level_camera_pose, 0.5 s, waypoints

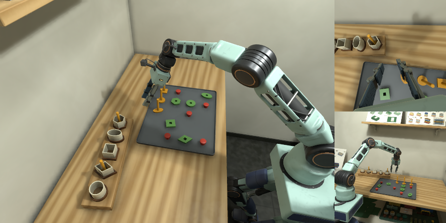R -96 645 722, -44 89 -8, -17 0 99, 46. Base. Camera 1606, 1 71 70, 100 -1 0
R476661431456589492483500599046 B500500500

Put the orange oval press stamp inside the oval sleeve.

R491666444458589485468501595046
